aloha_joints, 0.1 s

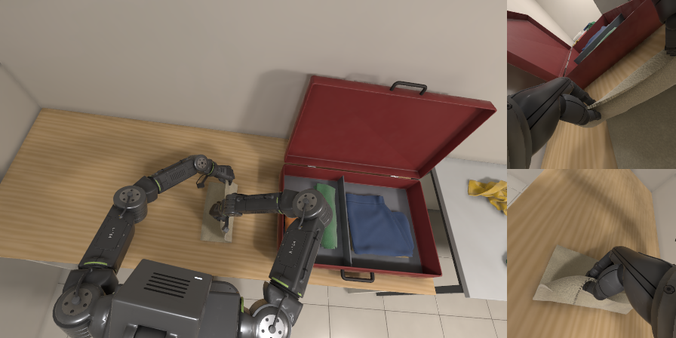R joints 98 25 -133 110 74 -31 21, 415 -61 883, -10 -27 -96, 33 90 -29, 0, tips 11 30 103, 17 38 104, 3 40 106, -11 39 102, -23 40 92. L joints 70 6 -95 45 128 -42 -71, 586 -73 879, 2 -18 -98, -10 98 -18, 0, tips 13 -32 105, 19 -44 106, 2 -40 105, -11 -38 103, -23 -40 91. Torso joints 788. Base. Camera 112 -88 1965, 45 -7 -89, 7 -99 12
[1.215, 0.112, -1.661, 0.793, 2.231, -0.740, -1.235, 0.00, 0.013, -0.032, 0.105, 0.019, -0.044, 0.106, 0.002, -0.040, 0.105, -0.011, -0.038, 0.103, -0.023, -0.040, 0.091, 1.713, 0.442, -2.317, 1.912, 1.298, -0.548, 0.359, 0.00, 0.011, 0.030, 0.103, 0.017, 0.038, 0.104, 0.003, 0.040, 0.106, -0.011, 0.039, 0.102, -0.023, 0.040, 0.092, 0.788, 0.000, 0.000, 0.000]

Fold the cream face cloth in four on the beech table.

[1.157, 0.140, -1.600, 0.763, 2.269, -0.759, -1.351, 0.00, 0.017, -0.067, 0.086, 0.015, -0.022, 0.095, 0.005, -0.031, 0.101, -0.011, -0.038, 0.103, -0.023, -0.040, 0.091, 1.634, 0.375, -2.248, 1.832, 1.330, -0.661, 0.336, 0.00, 0.017, 0.057, 0.090, 0.015, 0.022, 0.096, 0.004, 0.029, 0.100, -0.010, 0.038, 0.103, -0.023, 0.041, 0.092, 0.787, 0.000, 0.000, 0.000]
